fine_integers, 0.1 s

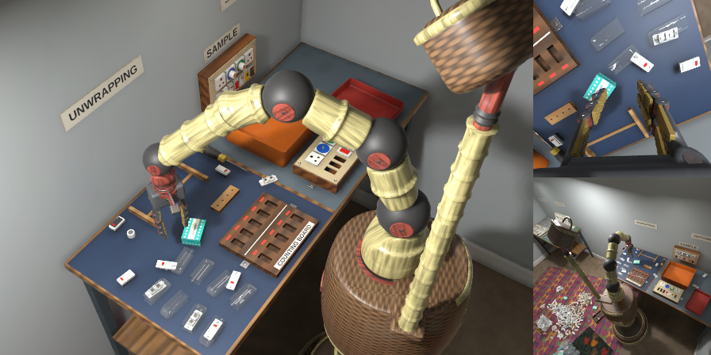R 637 -4 129, -1 -1 -100, 75 66 -1, 56. Base. Camera 138 915 1474, 16 -64 -75, -97 -24 0
63741,-433,12880,-12986,-28598,223,5578,0,0,0

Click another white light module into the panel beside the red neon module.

68117,5194,12786,-11099,-29416,10,5578,2,7,1
